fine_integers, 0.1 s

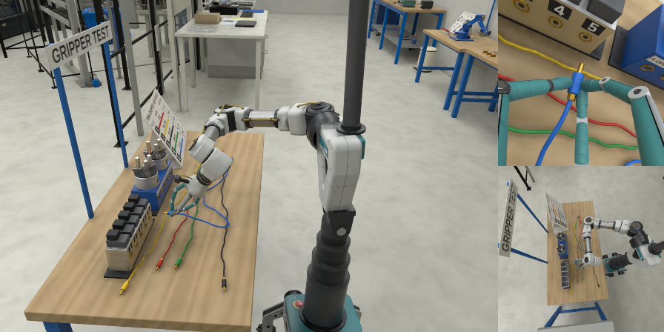R 585 -89 80, 58 -21 -79, -26 -96 6, 5, tips 0 -19 197, 4 2 200, -2 3 199. Base. Camera 386 1064 917, -6 -87 -49, -100 6 1
58505,-8870,8038,28243,-3540,9551,501,0,-1875,19687,425,160,19978,-214,267,19911,0,0,0

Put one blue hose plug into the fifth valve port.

58719,-8850,7933,28250,-3528,9552,4758,0,850,18679,-3578,-2045,17377,3506,-2033,17406,-5,8,1
